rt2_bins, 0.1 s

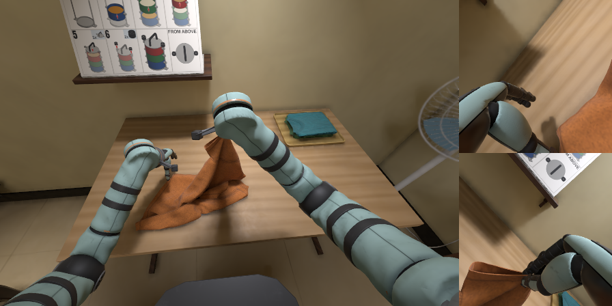R 531 -28 1032, 21 0 -98, 98 0 21, 0, tips 14 33 105, 18 41 105, 4 40 106. L 548 173 854, 0 0 -100, -99 10 0, 81, tips 13 11 103, 18 -89 104, 4 -90 105. Base. Head -5 42. Camera 133 -7 1383, 66 -7 -75, -9 -100 1

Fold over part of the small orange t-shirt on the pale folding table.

0 128 128 128 128 128 128 255 128 128 128 128 128 128 128 128 128 129 127 126 128 128 126 0 128 128 128 128 128 128 128 128 128 128 128 128 128 128
